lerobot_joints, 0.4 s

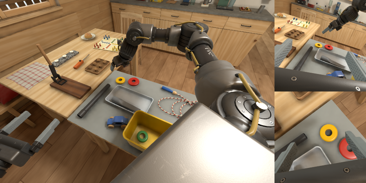R joints 91 49 -92 95 -63 -23 -51, 671 -359 188, 57 0 -82, 1 -100 0, 99. L joints 28 42 -34 142 -29 -29 -110, 458 78 297, 58 -81 -7, -81 -58 3, 110. Torso joints 706. Base. Camera 113 -50 639, 51 -43 -74, -64 -77 0
{"right_j1.pos": 90.9, "right_j2.pos": 49.3, "right_j3.pos": -91.7, "right_j4.pos": 94.5, "right_j5.pos": -62.7, "right_j6.pos": -23.4, "right_j7.pos": -50.7, "right_grip.pos": 90, "left_j1.pos": 28.4, "left_j2.pos": 42.5, "left_j3.pos": -34.2, "left_j4.pos": 141.9, "left_j5.pos": -28.7, "left_j6.pos": -29.3, "left_j7.pos": -109.7, "left_grip.pos": 100, "t1.pos": 705.5, "forward.pos": 0.0, "left.pos": 0.0, "turn_left.pos": 0.0}

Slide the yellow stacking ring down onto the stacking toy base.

{"right_j1.pos": 91.0, "right_j2.pos": 49.4, "right_j3.pos": -91.6, "right_j4.pos": 95.2, "right_j5.pos": -63.0, "right_j6.pos": -23.7, "right_j7.pos": -50.1, "right_grip.pos": 90, "left_j1.pos": 28.2, "left_j2.pos": 42.8, "left_j3.pos": -34.0, "left_j4.pos": 142.6, "left_j5.pos": -28.5, "left_j6.pos": -29.5, "left_j7.pos": -109.7, "left_grip.pos": 100, "t1.pos": 705.6, "forward.pos": 48.9, "left.pos": -0.8, "turn_left.pos": -1.8}
